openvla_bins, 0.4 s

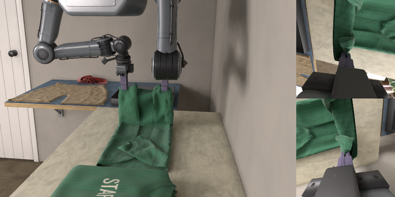R 80 -50 1406, 2 90 43, 15 -43 89, 4. L -113 -57 1428, 1 90 43, -16 43 -89, 4. Base. Camera 546, 0 -96 -27

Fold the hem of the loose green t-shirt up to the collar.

129 125 139 128 128 128 4 129 125 139 128 128 128 1 117 124 128
